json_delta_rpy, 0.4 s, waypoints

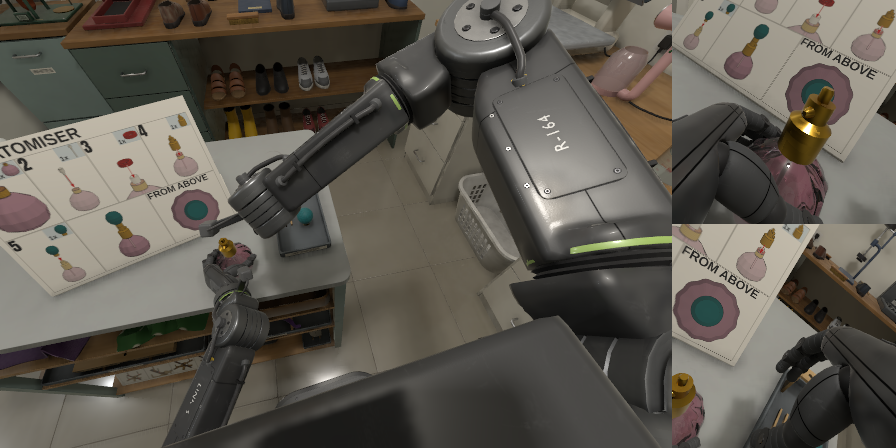R 472 47 145, 12 14 -98, 99 5 13, 53, tips 12 6 104, 20 72 105, 6 72 106, -8 34 55, -18 32 49. L 462 118 36, 80 -38 -47, -42 -91 0, 66, tips 13 2 104, 17 -75 105, 3 -80 105, -10 -78 102, -23 -74 92. Base. Camera 122 -20 568, 55 -16 -82, -28 -96 0

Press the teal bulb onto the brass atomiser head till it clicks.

{"right": {"position": {"x": 20.5, "y": -103.5, "z": -26.1}, "rotation": {"roll": 12.1, "pitch": -8.3, "yaw": -3.8}, "thumb": {"thumb_x": -0.8, "thumb_y": -0.4, "thumb_z": -0.1}, "index": {"index_x": 0.0, "index_y": -0.2, "index_z": 0.0}, "middle": {"middle_x": 0.0, "middle_y": 0.2, "middle_z": 0.0}, "ring": {"ring_x": 0.1, "ring_y": -0.1, "ring_z": 0.9}, "little": {"little_x": 0.0, "little_y": 0.0, "little_z": 1.0}}, "left": {"position": {"x": 0.3, "y": -0.6, "z": 0.4}, "rotation": {"roll": 0.3, "pitch": 0.2, "yaw": -0.2}, "grip": 0.64, "thumb": {"thumb_x": 0.1, "thumb_y": -24.8, "thumb_z": -0.1}, "index": {"index_x": -0.4, "index_y": 12.8, "index_z": 0.2}, "middle": {"middle_x": 0.2, "middle_y": 7.2, "middle_z": -0.1}, "ring": {"ring_x": 0.6, "ring_y": 5.8, "ring_z": 0.7}, "little": {"little_x": 0.5, "little_y": 0.3, "little_z": 0.0}}, "base": {"forward": -0.1, "left": -0.4, "turn_left": 0.0}}
